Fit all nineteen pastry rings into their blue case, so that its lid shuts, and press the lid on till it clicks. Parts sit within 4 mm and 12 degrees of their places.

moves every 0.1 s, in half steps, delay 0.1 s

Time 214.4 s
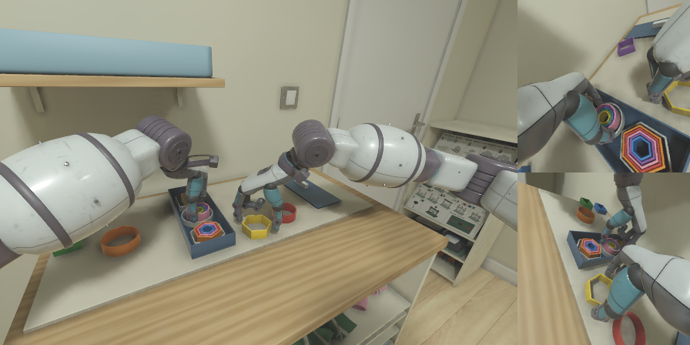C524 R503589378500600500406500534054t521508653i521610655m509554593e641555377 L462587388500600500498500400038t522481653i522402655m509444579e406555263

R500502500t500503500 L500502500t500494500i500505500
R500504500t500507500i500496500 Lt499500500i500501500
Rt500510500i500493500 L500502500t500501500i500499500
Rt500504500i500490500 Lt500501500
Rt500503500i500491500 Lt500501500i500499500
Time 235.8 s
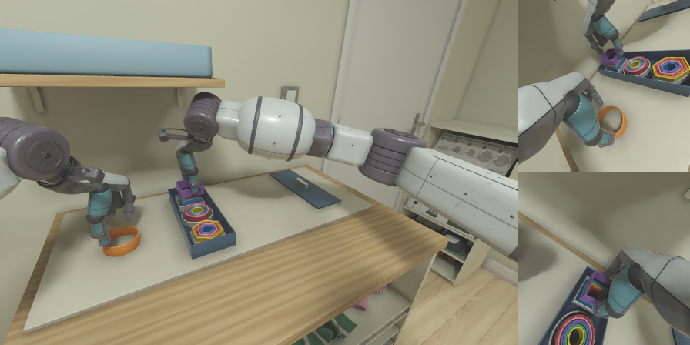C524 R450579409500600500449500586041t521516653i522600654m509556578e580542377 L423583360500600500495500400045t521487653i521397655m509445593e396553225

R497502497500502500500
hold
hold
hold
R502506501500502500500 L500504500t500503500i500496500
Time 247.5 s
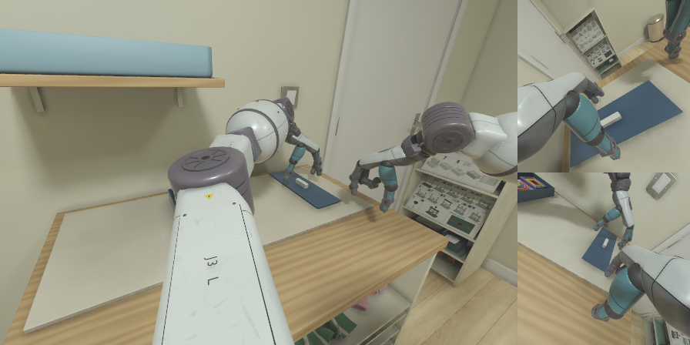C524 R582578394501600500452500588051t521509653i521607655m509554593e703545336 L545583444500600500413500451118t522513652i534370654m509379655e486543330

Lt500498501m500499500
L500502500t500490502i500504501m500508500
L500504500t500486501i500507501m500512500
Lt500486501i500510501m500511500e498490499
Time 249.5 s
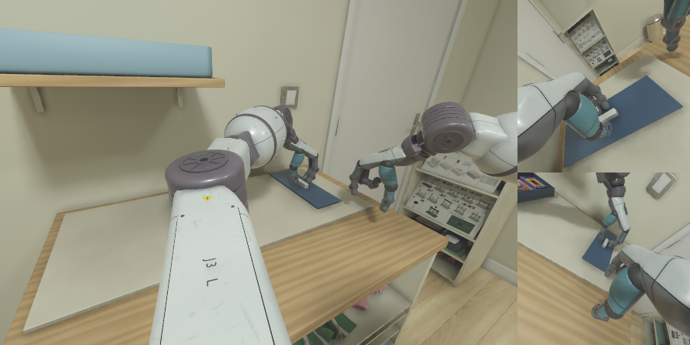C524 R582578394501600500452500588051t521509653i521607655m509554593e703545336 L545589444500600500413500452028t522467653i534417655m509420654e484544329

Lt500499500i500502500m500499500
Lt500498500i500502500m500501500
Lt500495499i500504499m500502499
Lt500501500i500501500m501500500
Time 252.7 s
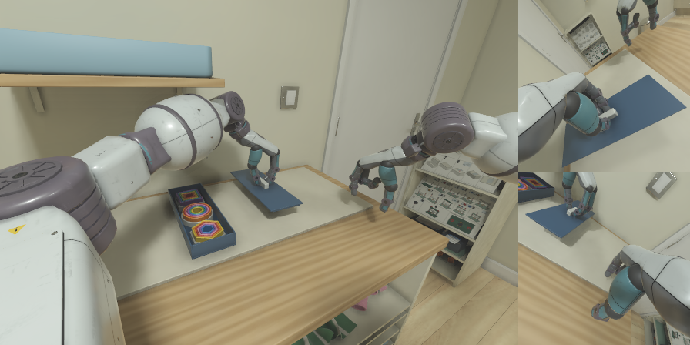C524 R582578394500600500452500588051t521509653i521607655m509554593e703545336 L507578419500600500413500452011t521457653i534427655m509426655e441541307

L411500440e434506437
L411498440e440506437
L411496440e443506434
L411498441e447506436
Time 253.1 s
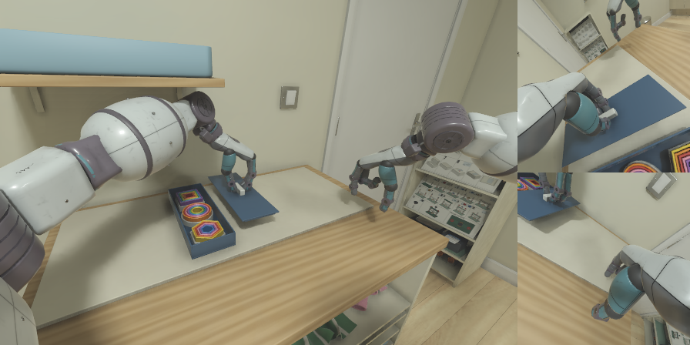C524 R582578394500600500452500588051t521509653i521607655m509554593e703545336 L487578405500600500412500452011t521457653i534427655m509426655e426542294

L413500442e451506437
L416500444497502501500e456506439
L428496452e465502444
L444496460
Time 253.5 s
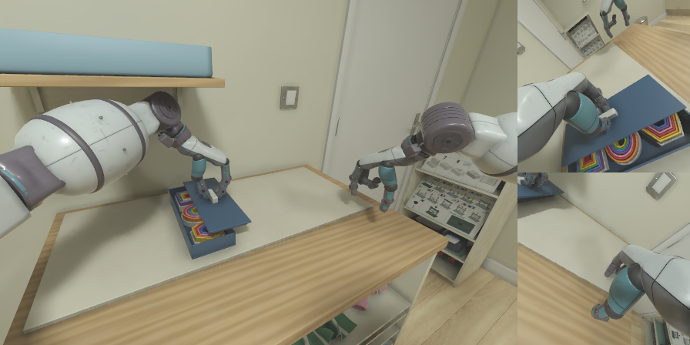C524 R582578394500600500452500588051t521509653i521607655m509554593e703546336 L469578393500600500412500452011t521457653i534427655m509426655e416544280

L461496473
L474500484t503482494m499510495
L486500493
L493500495
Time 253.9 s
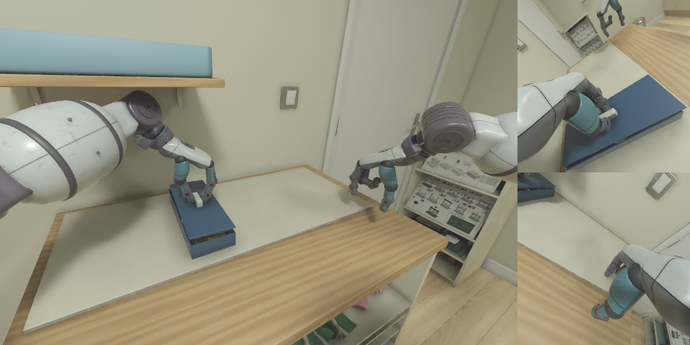C524 R582578394501600500452500588051t521509653i521607655m509554593e703545336 L462578388500600500412500452011t521458653i534427655m509426655e412544273

hold
hold
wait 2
L499500504501498503500
L498502506503498503500
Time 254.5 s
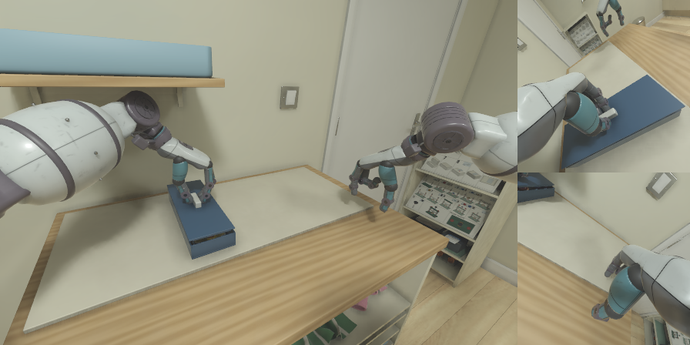C524 R582578394501600500452500588051t521509653i521607655m509554593e703545336 L461578388500600499412500452011t522458653i534427655m509427654e411545273

L499504504
L497504501501500503500
L497506501
L500506500
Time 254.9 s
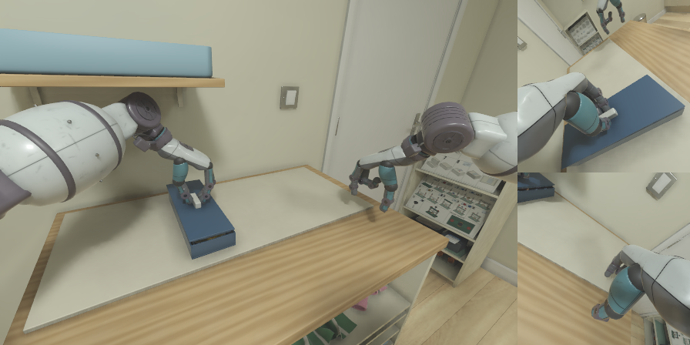C524 R582578394501600500452500588051t521509653i521607655m509554593e703545336 L461579389498600501413499452011t522458653i534427655m509427654e411545273

L504506500
L507502498
L509500499501502498500
L507502498
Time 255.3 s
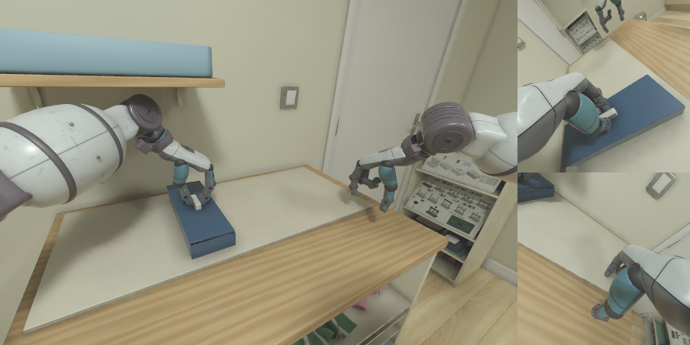C524 R582578394501600500452500588051t521509653i521607655m509554593e703545336 L461580389497600501413498451011t522458653i534427655m509427654e411545273

L503502499501500496500
L500502500501500496500
L500502500501500496500
L499502502
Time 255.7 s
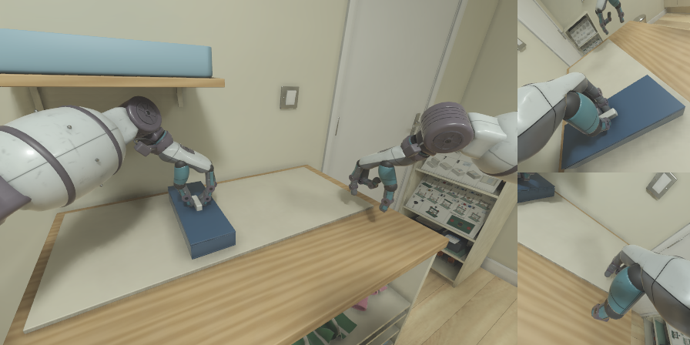C524 R582578394501600500452500588051t521509653i521607655m509554593e703545336 L462581389500600502412500452011t522458653i534427654m509427654e411546272

hold
L500500500
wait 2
L500502500
L500508500
L500514500
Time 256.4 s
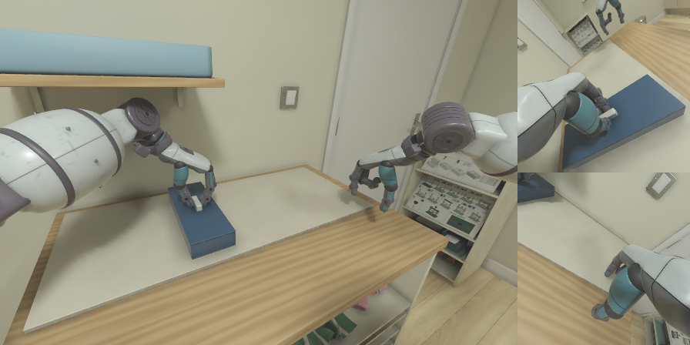C524 R582578394501600500452500588051t521509653i521607655m509554593e703545336 L461581389500600502412501452011t522458653i534427654m509427654e411547272

L500518500
L499522502
L499526502
hold
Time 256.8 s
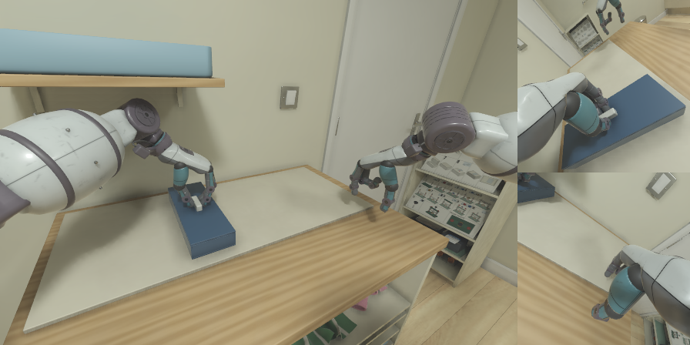C524 R582577394501600500452500588051t521509653i521607655m509554593e703545336 L461581389500600502412502452010t522458653i534427654m509427654e411548272

L499524502498500499500
hold
hold
L499508502t501491498i499504499m500504499
L499512502t500499500i500501500m500501500
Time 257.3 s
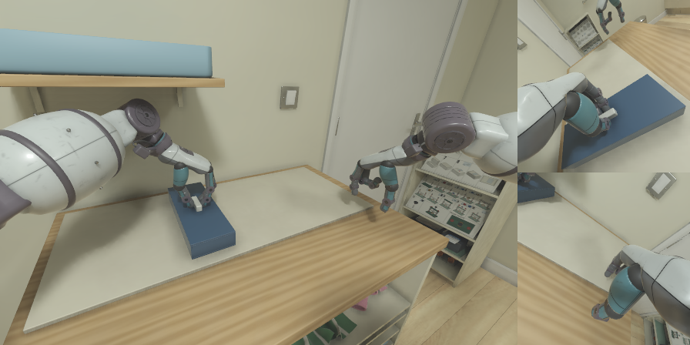C524 R583577394501600500452500588051t521509653i521607655m509554593e703545336 L461582389500600502412501452010t522458653i534427654m509427654e411548272

L499510502t500501500i500499500m500499500
L500508500
Lt500501500i500499500m500499500
L500506500t500501500i500499500m500499500
L501498496t500505500i500494500m500494500
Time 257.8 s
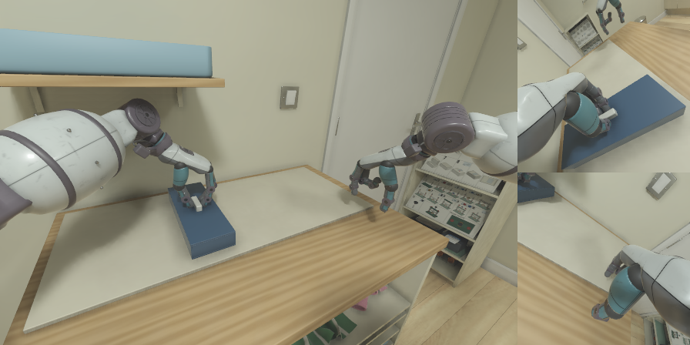C524 R582578394501600500452500588051t521509653i521607655m509554593e703545336 L461582389501600502412501452014t521460653i534426655m509426654e411548272

L506488489t500510500i500490500m500491500
L514478473t500513500i500488500m500488500
L522474457t500511500i500489500m500489500e483486466
L534482438t500506500e478488456
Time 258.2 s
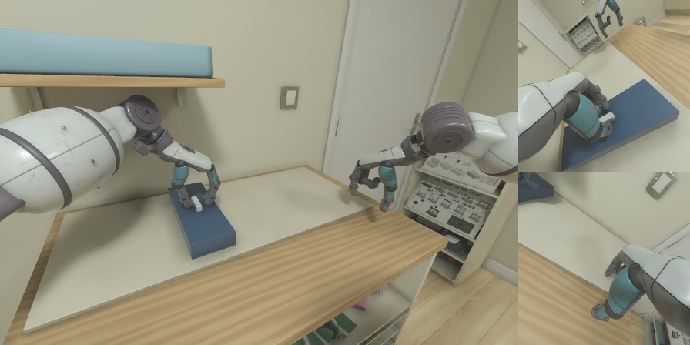C524 R582578394501600500452500588051t521509653i521607655m509554593e703545336 L464579385501600502412501452035t521470653i534415655m509415654e410547270

L543492424e474496443
L550500410e472500436
L556502399e472498432
L558500394
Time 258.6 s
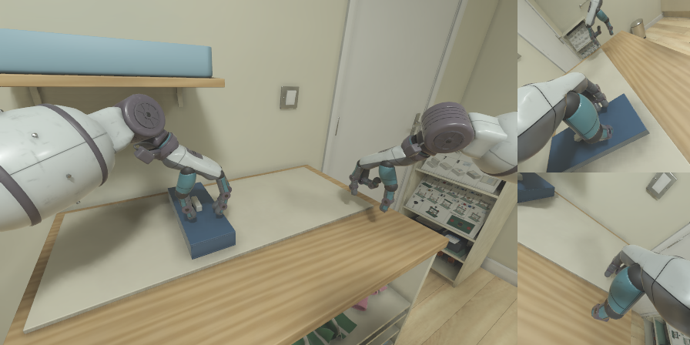C524 R582578394500600500452500588051t521509653i521607655m509554593e703545336 L473577368500600502412501452044t521474653i534410655m509410654e405545260

L558492396
L552464406e485482448
L544436420
L533414444
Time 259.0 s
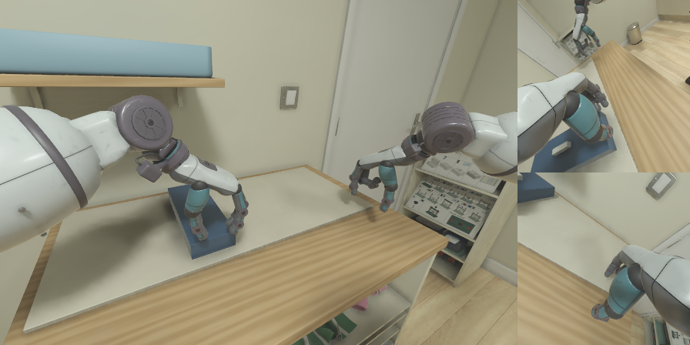C524 R582578394500600500452500588051t521509653i521607655m509554593e703545336 L483575350500600502412501452044t521474653i534410655m509410654e400544246

L522418463
L510446484
hold
hold
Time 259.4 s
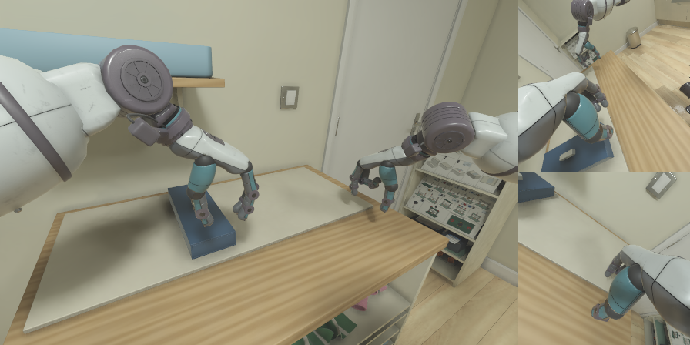C524 R583578394501600500452500588051t521509653i521607655m509554593e703545336 L488559341500600502412501452044t521474653i534410655m509410654e400538244

hold
hold
hold
hold
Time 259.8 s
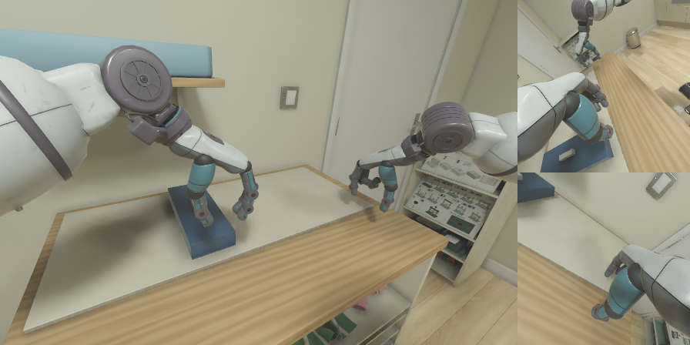C524 R582578394501600500452500588051t521509653i521607655m509554593e703545336 L488560341501600501412501452044t521474653i534410655m509410654e400538244

L500500500
hold
hold
hold
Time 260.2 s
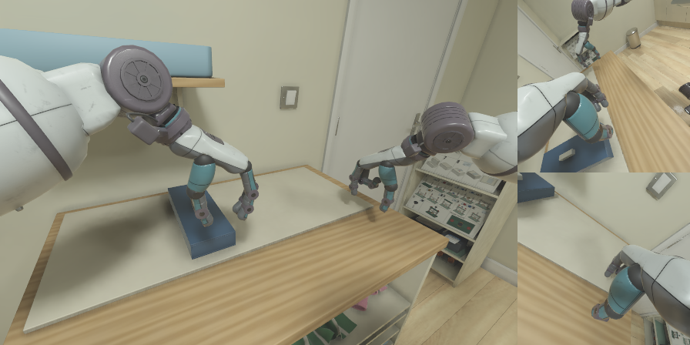C524 R582578394501600500452500588051t521509653i521607655m509554593e703545336 L488560341501600501412501452044t521474653i534410655m509410654e400538244

hold
hold
hold
hold
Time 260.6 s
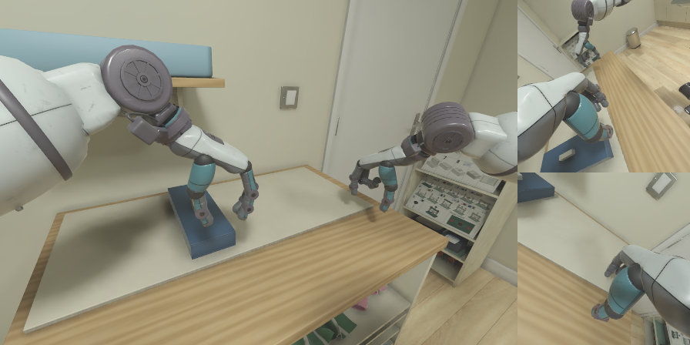C524 R582578394501600500452500588051t521509653i521607655m509554593e703545336 L488560341501600501412501452044t521474653i534410655m509410654e400538244

done
